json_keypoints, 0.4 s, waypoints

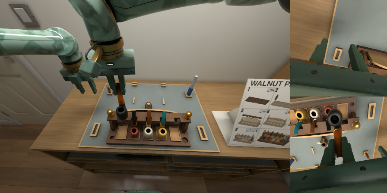R 413 93 272, 0 0 -100, -11 99 0, 14. L 518 275 165, 0 0 -100, 2 -100 0, 47. Base. Camera 173 3 506, 68 2 -73, 3 -100 0
{"right": {"points": [413.6, 92.9, 392.3, 415.1, 75.6, 272.3, 411.2, 109.8, 272.3]}, "left": {"points": [518.0, 275.5, 284.7, 518.9, 242.0, 164.8, 517.5, 308.8, 164.7]}, "base": [0.0, 0.0, 0.000]}

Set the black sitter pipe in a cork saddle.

{"right": {"points": [400.2, 115.2, 324.6, 399.5, 104.8, 204.7, 399.5, 125.0, 204.6]}, "left": {"points": [518.1, 275.5, 284.7, 518.9, 242.0, 164.7, 517.5, 308.7, 164.6]}, "base": [0.0, -0.1, 0.000]}
